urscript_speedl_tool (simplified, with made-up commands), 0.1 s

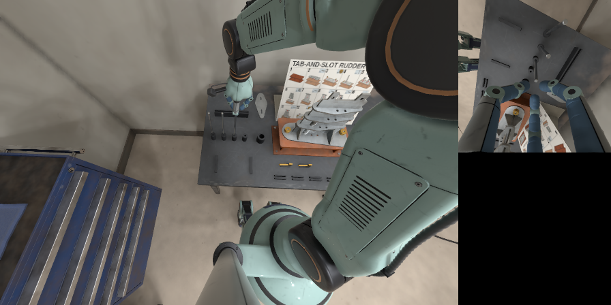R 31 477 370, 0 100 -1, 17 1 99, 19, tips 0 -18 147, 15 9 147, -15 9 147. Base. Camera 1500, 0 93 37, 100 0 0

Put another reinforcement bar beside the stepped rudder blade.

speedl(in_tool([-0.002, 0.009, 0.011, 0.00, 0.00, 0.00]), a=5)
rq_move(221)
set_thumb([0.000, 0.000, 0.000])
set_index([0.000, 0.000, 0.000])
set_middle([0.000, 0.000, 0.000])
set_base([0.000, 0.000, 0.00])
